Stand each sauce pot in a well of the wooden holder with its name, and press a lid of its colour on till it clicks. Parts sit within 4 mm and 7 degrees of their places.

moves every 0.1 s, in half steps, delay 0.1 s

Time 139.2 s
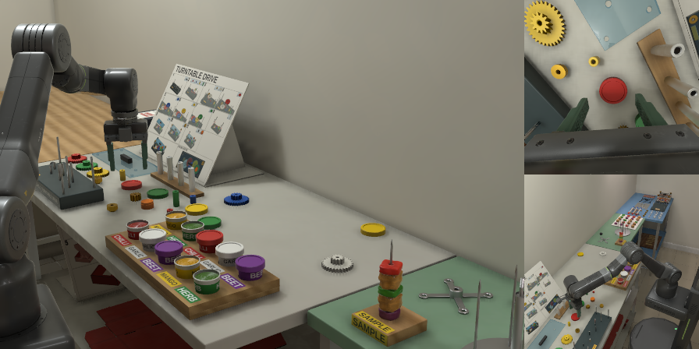C518 R408648710500600500599500512074e384554628

R503522497
R504546498
R504552498
R501540498
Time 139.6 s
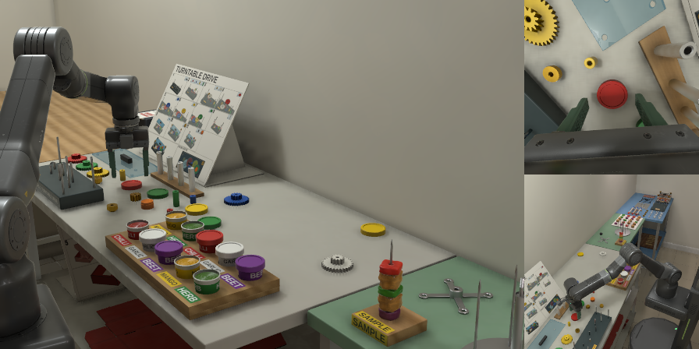C518 R408654710500600500599501512074e384556629

R500526497
R498518496
hold
hold
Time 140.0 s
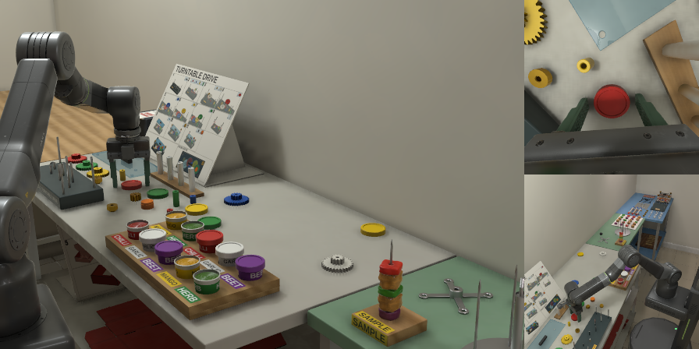C518 R408660710500600500599501512074e385559631

hold
R500498497501500498471
hold
hold
hold
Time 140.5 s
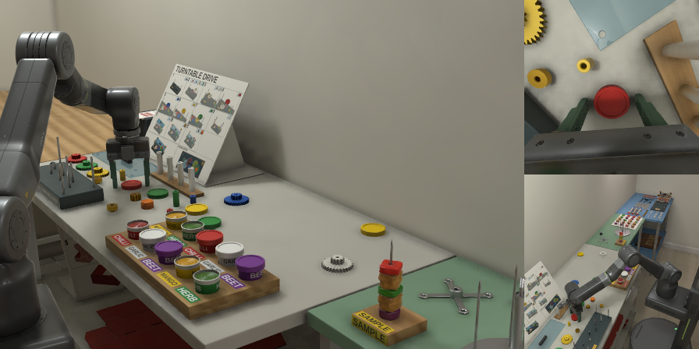C518 R408660710500600500599500512074e384559631

hold
hold
R500486497
R500464497
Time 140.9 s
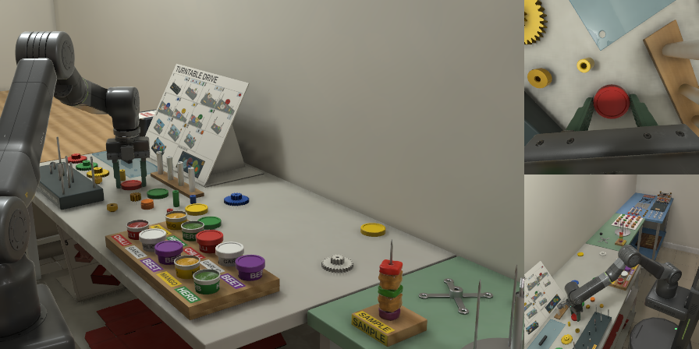C518 R408660710500600500599500512057e384559631

R502438488
R505418473500504500500
R509418448500508500500
R515438419500510500500
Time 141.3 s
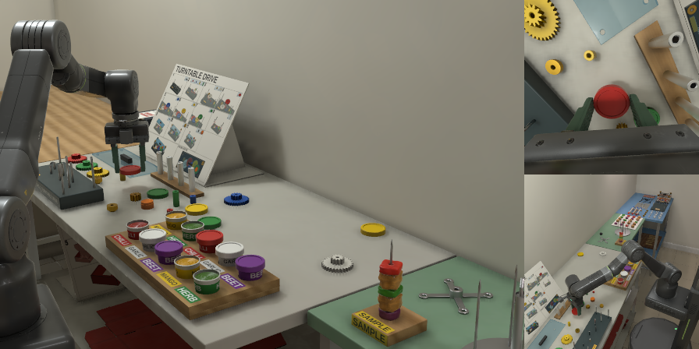C518 R409646707500600501599500510057e384552626

R521464400499512502500
R524484393499512502500
R524494390498512499500
R524498390498512499500
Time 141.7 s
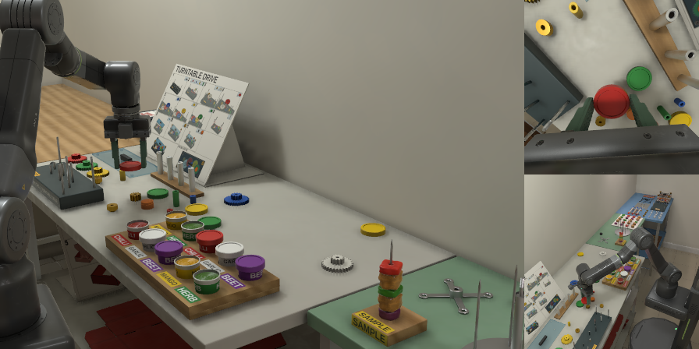C518 R414640686500600500600500502057e386538611

R524498390500512500500
R524498390500512500500
R524498390498512499500
R524498390498512499500
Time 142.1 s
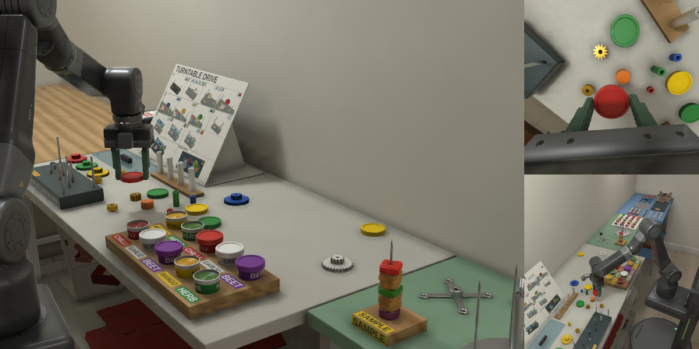C518 R419640662500600501600500493057e387528596

R524498390500512500500
R524498390500512500500
R524498390498512499500
R524498390498512499500
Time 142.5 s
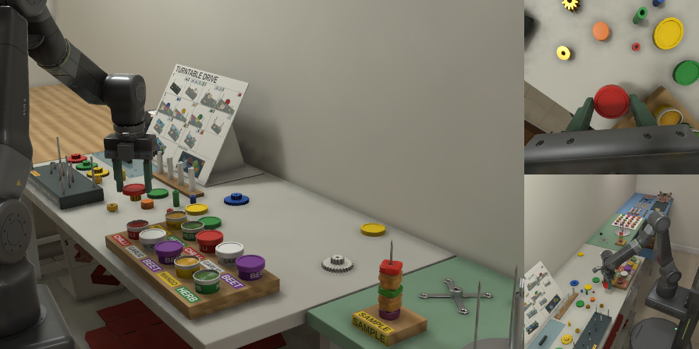C518 R424640639500600501599500484057e388521581

R524500390500512500500
R523500394500512500500
R520502407497510500500
R516504428497508500500
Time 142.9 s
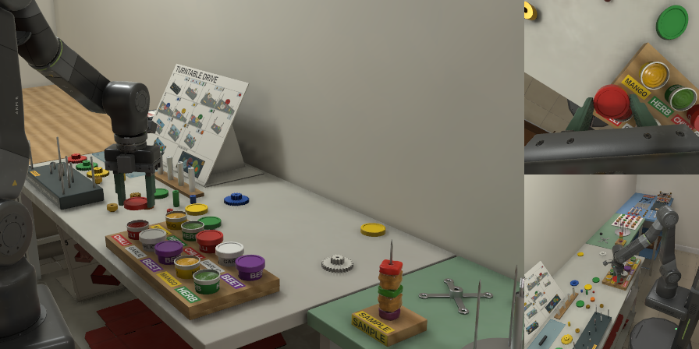C518 R429640616500600501597500475057e387517566

R510506454498506499500
R504502480
hold
hold
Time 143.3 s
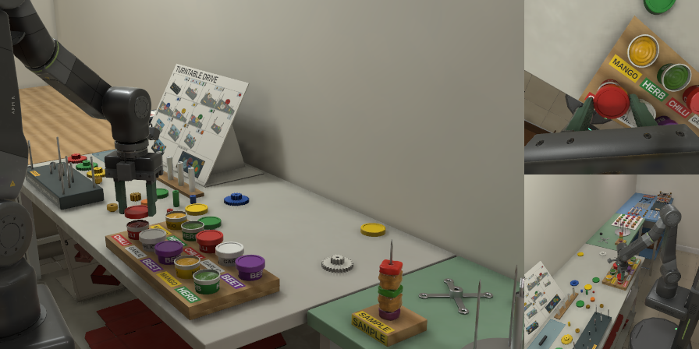C518 R431640608501600500596499472057e386516561

hold
hold
R500500500
R502502501
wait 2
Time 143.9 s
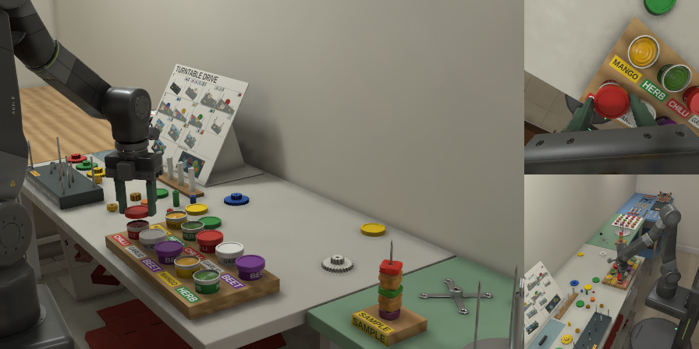C518 R431641608501600500596499472057e386516562

hold
R497512497502500501500
R494526495
R495528496
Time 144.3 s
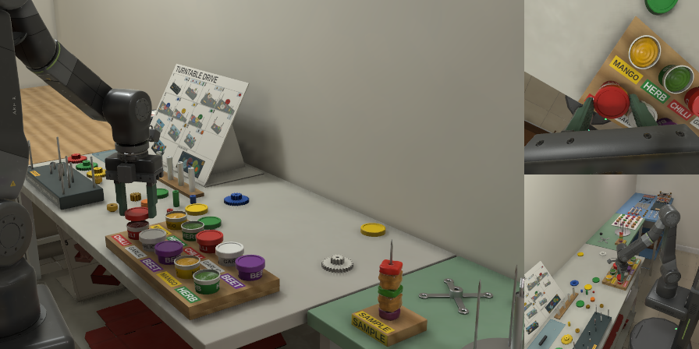C518 R431643608500600500596500472057e387516563

R497524497
R500516500
R500510500
R498514499
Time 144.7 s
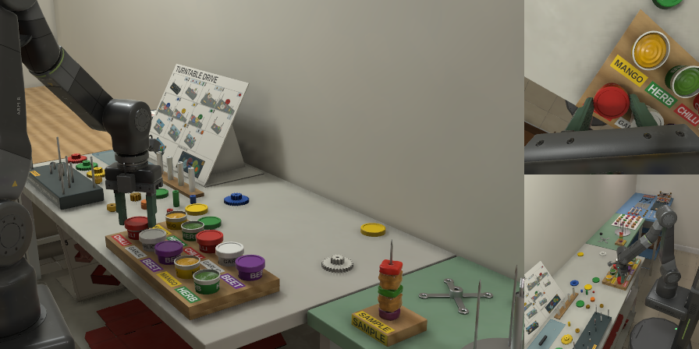C518 R431647608500600500596500472057e389517566

R498520499
R500522497
R500528497499500502500
hold
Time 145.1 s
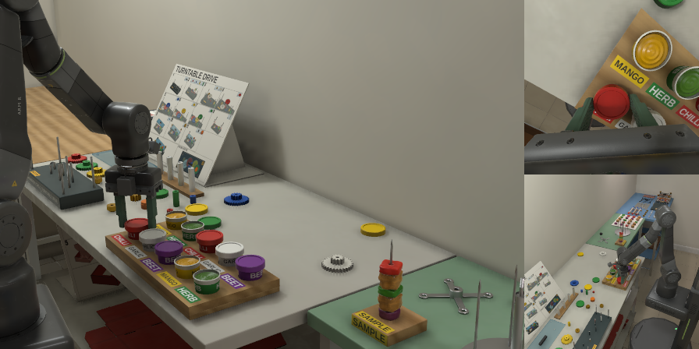C518 R430649608500600501596500472058e390517568

hold
R500510497
R500504497
R500502497
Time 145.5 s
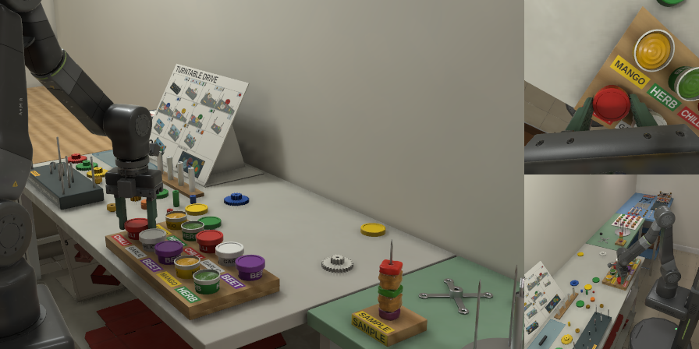C518 R430650608500600500596500472057e390518569

hold
hold
R498502499500500500517
hold
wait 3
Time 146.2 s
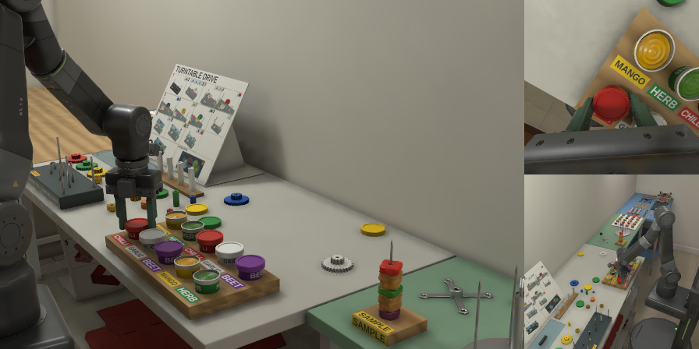C518 R430650608500600500596500472062e390517569

hold
R501486498
R502464501
R510456519500490500500
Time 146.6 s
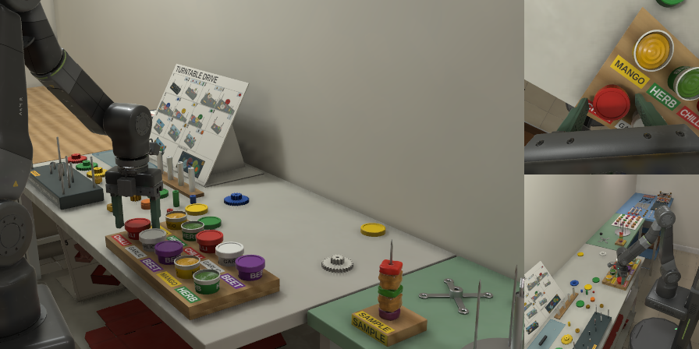C518 R431648608500600500596500472074e390517568

R523464548500476500500
R535478568499466502500
R538490576500462500500
R538498576500462500500
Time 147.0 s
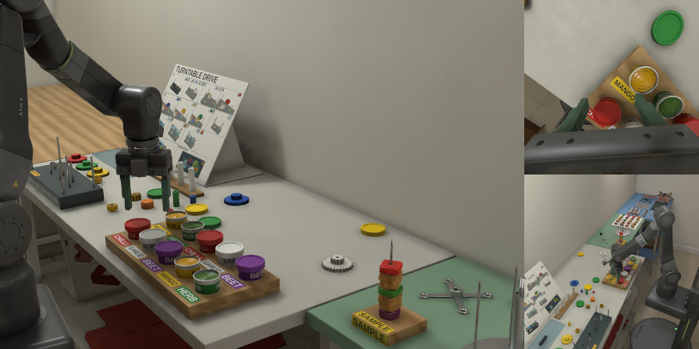C518 R436641619499600500600501490074e390518569

R538500576500462500500
R538500576500462500500
R538500576501462498500
R538500576503462500500
